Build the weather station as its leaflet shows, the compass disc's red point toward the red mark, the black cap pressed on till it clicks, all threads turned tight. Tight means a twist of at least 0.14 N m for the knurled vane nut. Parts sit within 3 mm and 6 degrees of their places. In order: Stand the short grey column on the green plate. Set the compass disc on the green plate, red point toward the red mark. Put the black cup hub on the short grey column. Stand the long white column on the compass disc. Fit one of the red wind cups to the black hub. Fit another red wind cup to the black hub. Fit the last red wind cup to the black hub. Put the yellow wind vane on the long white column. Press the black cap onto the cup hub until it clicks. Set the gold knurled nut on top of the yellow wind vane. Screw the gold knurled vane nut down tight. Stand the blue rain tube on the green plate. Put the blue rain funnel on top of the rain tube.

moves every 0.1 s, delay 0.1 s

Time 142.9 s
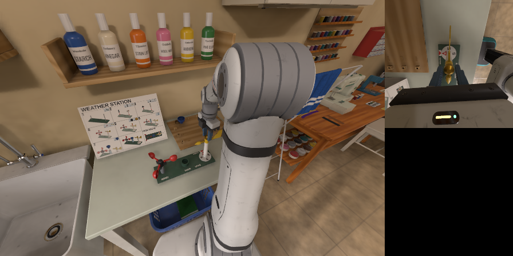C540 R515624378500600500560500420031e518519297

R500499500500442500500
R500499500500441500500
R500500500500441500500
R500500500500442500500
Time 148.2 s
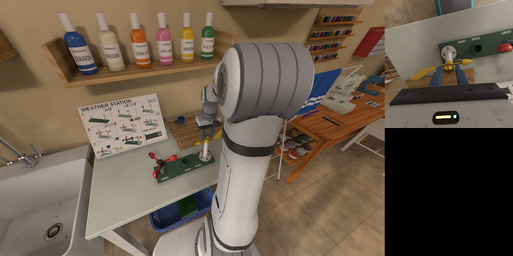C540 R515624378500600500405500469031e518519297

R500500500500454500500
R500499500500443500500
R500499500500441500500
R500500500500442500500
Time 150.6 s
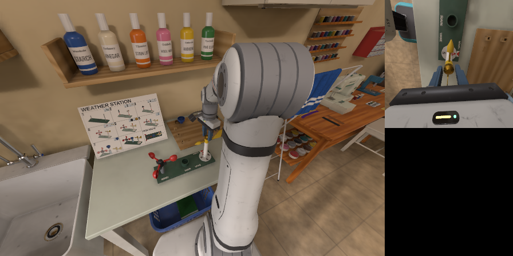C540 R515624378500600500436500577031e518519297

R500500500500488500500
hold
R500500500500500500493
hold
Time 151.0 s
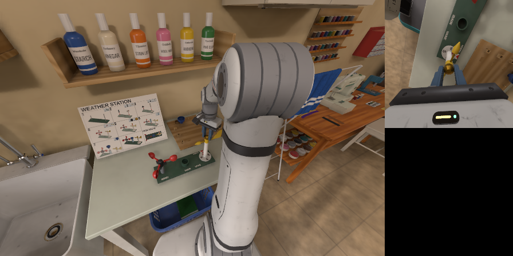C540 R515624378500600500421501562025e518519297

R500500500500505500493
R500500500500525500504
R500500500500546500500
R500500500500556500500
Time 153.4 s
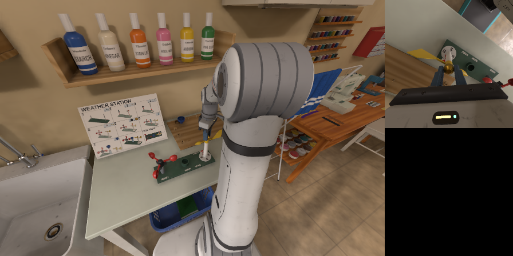C540 R515624378500600499442500419025e518519297

R500500500500555500500
R500500500500535500500
R500500500500513499500
R500500500500503500500
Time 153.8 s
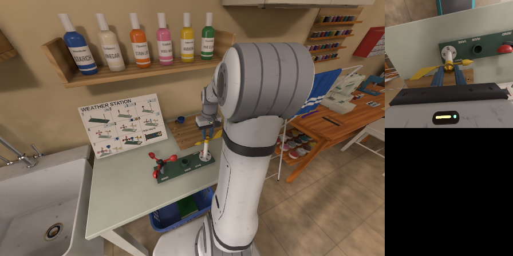C540 R515624378500600500405500469025e518519297

R500500500500501500504
R500500500500501500490
R500500500500502500500
R500500500500505500500
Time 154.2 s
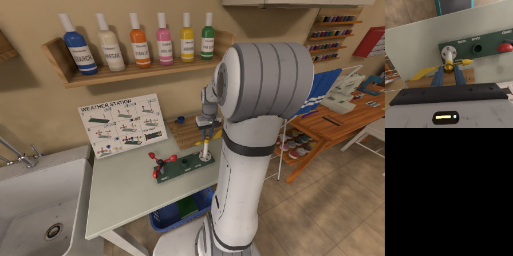C540 R515624378500600500405500470025e518519297

R500500500500506500500
R500500500500506500500
R500500500500504500500
hold
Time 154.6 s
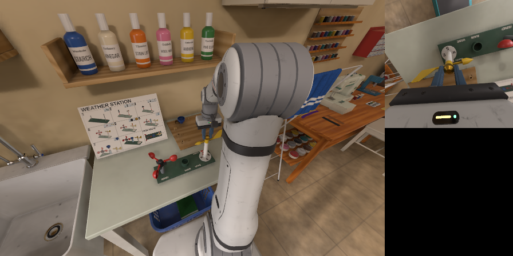C540 R515624378500600500403500477024e518519297

hold
R500500500500501500510
R500500500500501500507
hold
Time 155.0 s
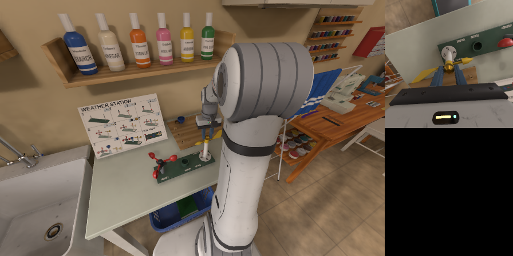C540 R515625378500600500402500478034e518519297

hold
R500500500500488500500
R500500500500465500500
R500499500500450500500
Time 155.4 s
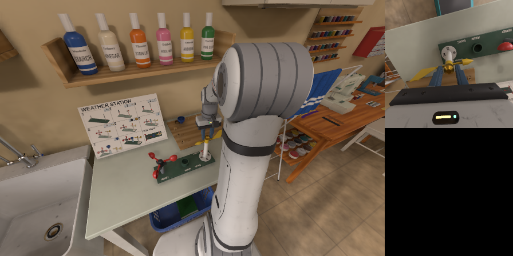C540 R515625378500600500406500465031e518519297

R500499500500446500500
R500500500500445500500
R500500500500445500500
R500500499500445500500
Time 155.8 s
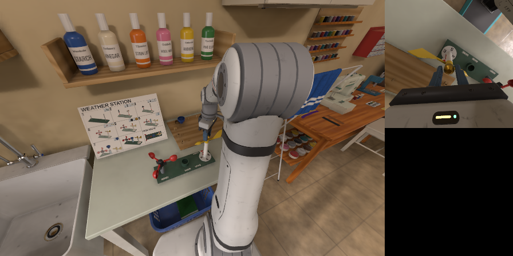C540 R515625378501600500462500408031e518519297

R500500499499445500500
R500500500499458500492
R500500501500480500500
hold
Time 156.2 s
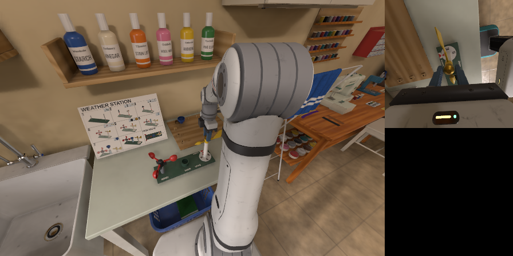C540 R515625378501600500529500404031e518519297

hold
R500499500500500500492
hold
R500499500500500500492
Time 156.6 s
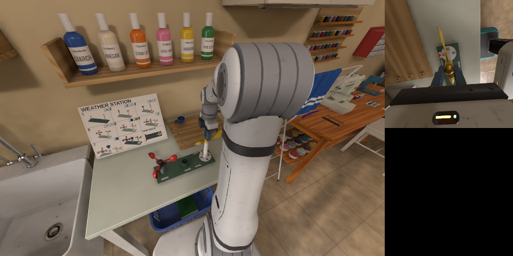C540 R515625378501600500530500405025e518519297

hold
R500499500500510500500
R500499500500526500500
R500500500500538500500
R500500500500543500500
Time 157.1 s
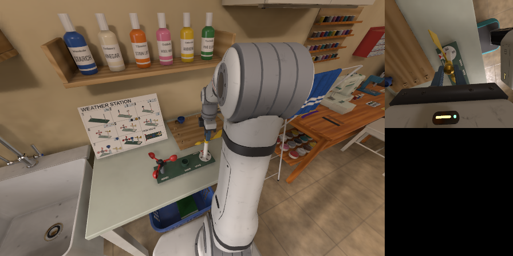C540 R515625378501600500507500400025e518519297

R500500500500543500500
R500500500500543500500
R500500500500543500500
R500500500500542500500
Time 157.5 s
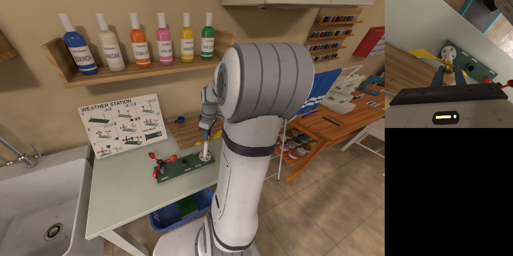C540 R515625378500600500446500416025e518519297

R500500500500542500500
R500500500500543500500
R500500500500534500500
R500500500500517500500
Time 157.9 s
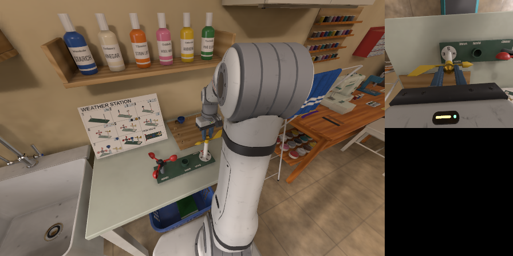C540 R515625378500600500408500462025e518519297

hold
hold
R500500500500500500490
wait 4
R500500500500503500500
R500500500500506500500
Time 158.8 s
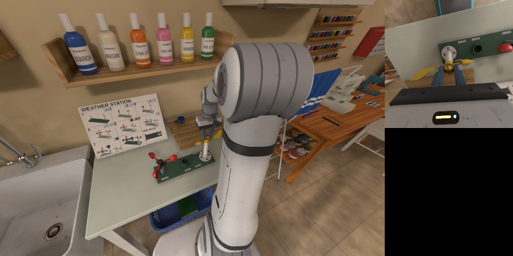C540 R515625378500600500404500471024e518519297

R500500500500507500500
R500500500500507500500
hold
hold
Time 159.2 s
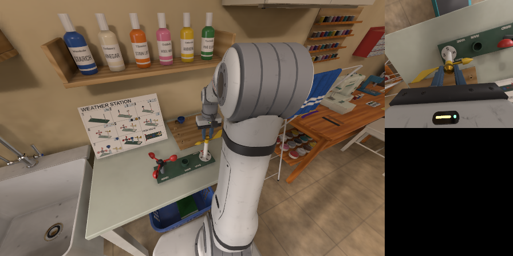C540 R515625378500600500402500478024e518519297

R500499500500501500510
hold
hold
R500500500
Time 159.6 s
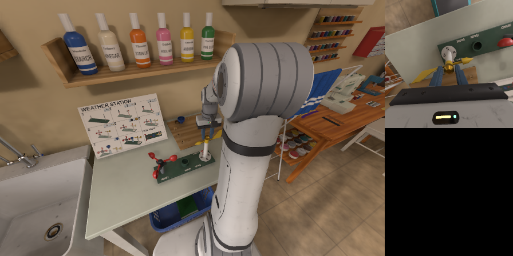C540 R515624378500600500402500479034e518519297

hold
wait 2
R500492500
R500484500
R502479501500496500500
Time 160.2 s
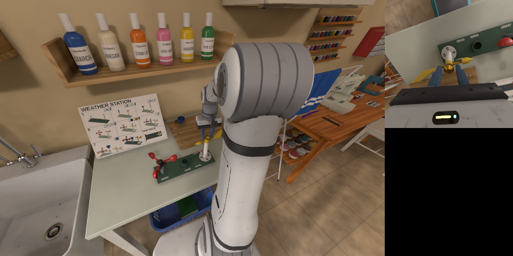C540 R515623378500600500402500479034e518519297

R504478505499492500515
R509480516497485499500
R514485526496479498500
R516492532495475498500
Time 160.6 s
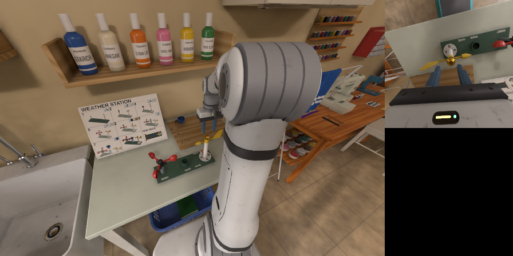C540 R517614381501600498406500467046e519519297

R516497532495473497500
R515501531496472496500
R513503531496471496500
R512504530497470496500
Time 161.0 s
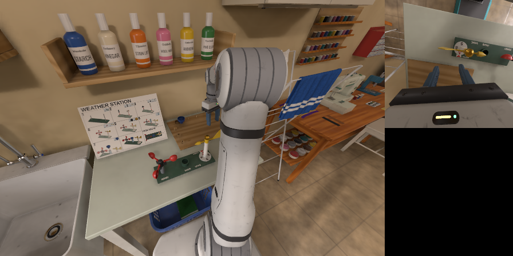C540 R524612395507599492426500433049e519523311

R511505530497470496500
R510505529498470495500
R509505529498470494500
R508505529499470494500
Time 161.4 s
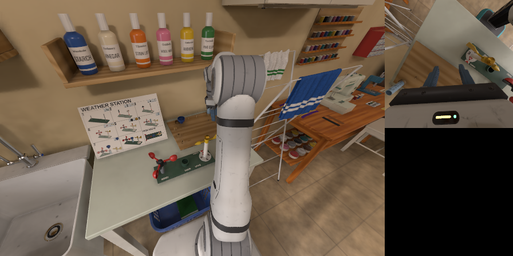C540 R528614408517598493463500407049e519529323

R508506530500470494500
R507506530500470494500
R506507530501469494500
R505507531502469495500
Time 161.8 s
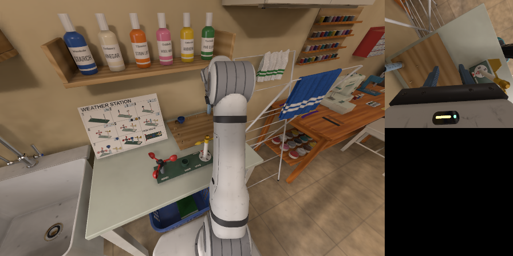C540 R532617421527596501508499400049e518534331

R504506531502470495500
R503507532503470495500
R502508533504470495500
R502508533504471496500
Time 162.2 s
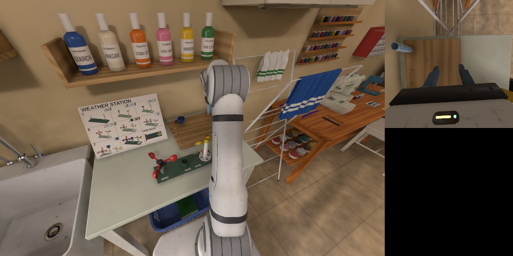C540 R534620437530593520557500418049e518538337

R500509534504471496500
R499509536505471497500
R498510536505472497500
R498511537505474498500
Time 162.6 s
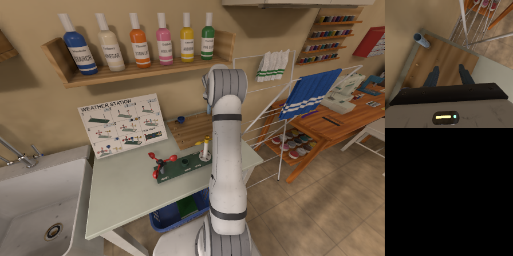C540 R534624450524591535584499445049e520541341

R496511539505477499500
R495512538504483499500
R495512537502489500500
R494514537501495500500
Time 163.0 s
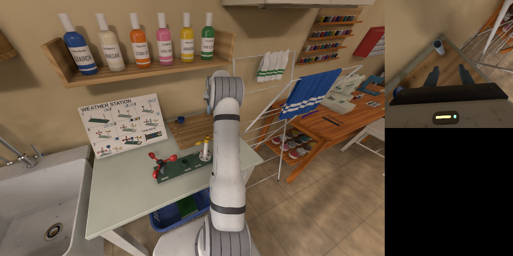C540 R532629467512588547597499476049e522550350

R494515537
R494513528
R497509517
R499504507
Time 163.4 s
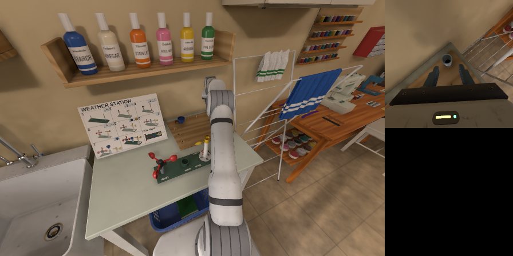C540 R529635481510587547598499481049e522566361

hold
hold
hold
hold
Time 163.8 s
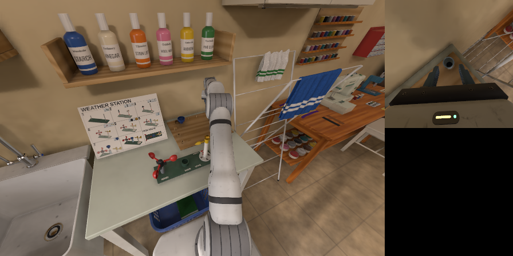C540 R529637483510587548598499481049e521569363

hold
hold
R501507504
R502514508
R503520511
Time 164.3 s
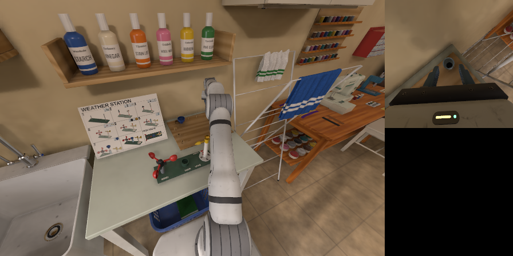C540 R529639485510587548598499481049e522572365

R503519511
R502515508
R501510506
R500505503
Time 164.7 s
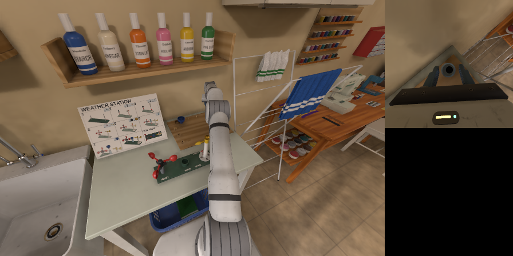C540 R530646489510587548598499481049e522580369

hold
hold
R500499499500499501460
R500500499500500501460
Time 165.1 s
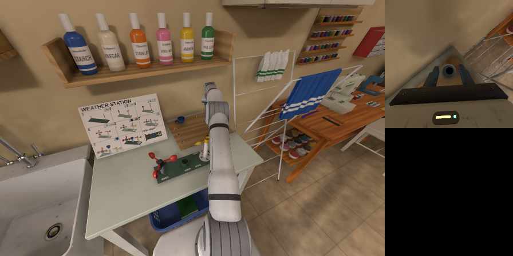C540 R530647489509587548598500481049e522581369

R501500500500500500460
R500499500500500500460
hold
hold
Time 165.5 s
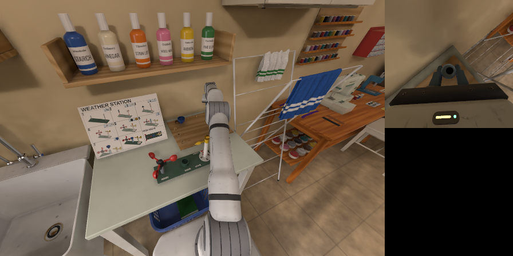C540 R530647489509587548598500481031e522581369

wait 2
R500492500
R499485498
R495480486
R490481472500501500500
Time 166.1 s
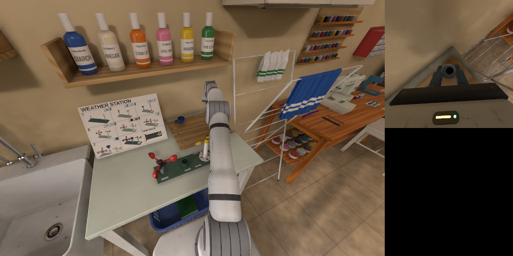C540 R530644489509587548598500481031e522579368

R485484456500503499500
R481489446500504500500
R479493441499504500500
R479495440499505500500
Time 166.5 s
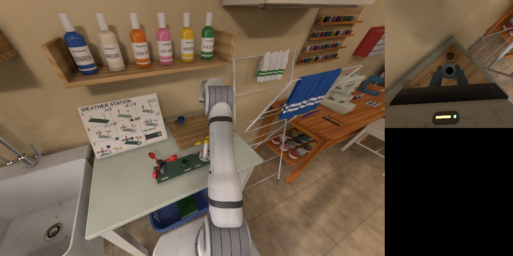C540 R524637472511587549597500477031e519556355

R479497441499505500500
R479497440499506500500
R479498440499506500500
R479498441499506500500
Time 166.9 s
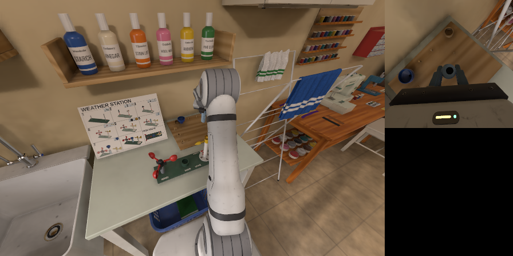C540 R515635446515587547595500470031e514538337

R479499441499506500500
R479500441499506500500
R479500441499506500500
R479500441499506500500
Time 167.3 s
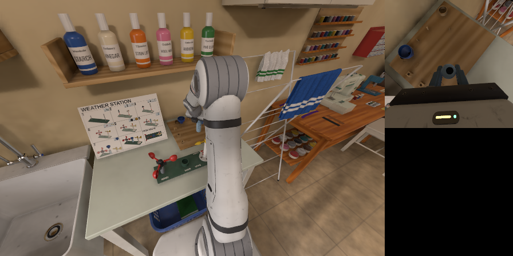C540 R505634417519587545592500461031e510526315

R479501441499506500500
R479502441499506500500
R479502442499505500500
R480503443499504500500
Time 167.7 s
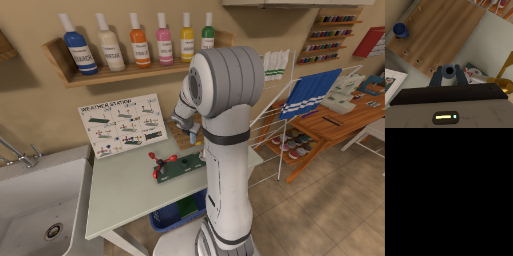C540 R496635391523587543589500454031e509520299

R482504449499504500500
R484505457
R489507470499502500500
R493507482
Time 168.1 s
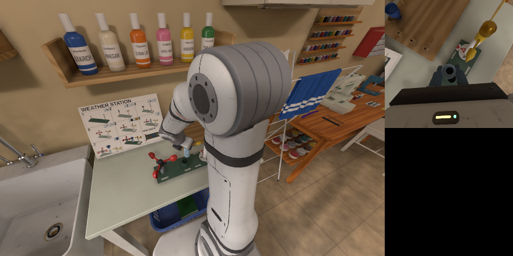C540 R489636371525587542587499450031e509519291

R496505493
hold
hold
R500499500
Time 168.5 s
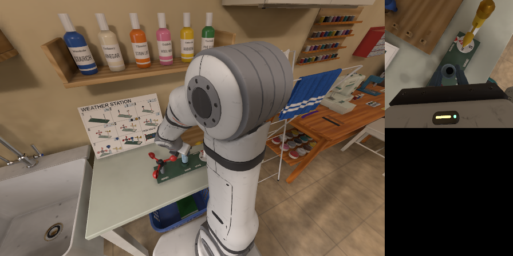C540 R487638367525587541586499449031e509519290

hold
hold
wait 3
R500503500
R500506500500501501500
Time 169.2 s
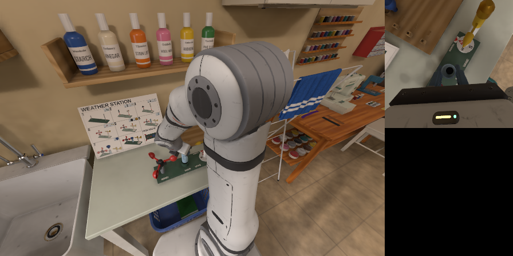C540 R487638367525587541586499449031e509519290

R499507500
R500505500
R500503500
hold
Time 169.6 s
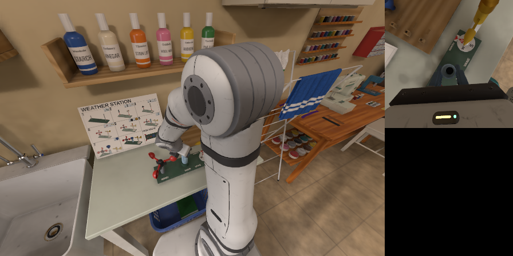C540 R487641367525588541586500448031e508519292

hold
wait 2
R500504500
R500508500
R500510500
